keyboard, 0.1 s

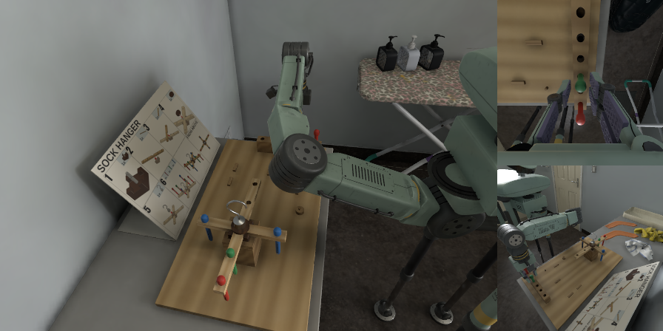R 93 631 808, 0 100 0, 24 0 97, 31. Base. Camera 757, -6 70 72, 100 9 0

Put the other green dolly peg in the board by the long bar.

> x30
